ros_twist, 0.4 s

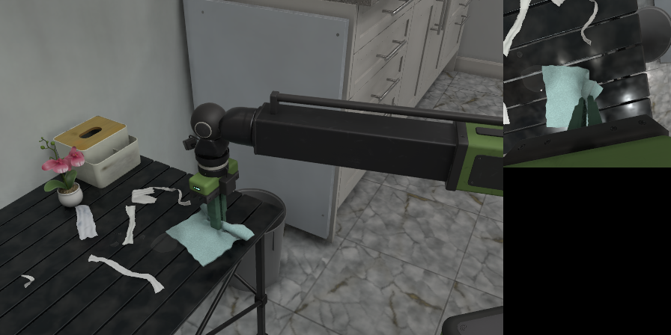R 460 730 524, 1 0 -100, 68 -73 1, 6. Camera -333 810 1208, 81 -16 -56, -21 -98 -2

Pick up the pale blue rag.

twist: {linear: {x: -0.002, y: 0.016, z: 0.001}, angular: {x: 0.00, y: 0.03, z: 0.00}}
gripper: {position: 0.071}
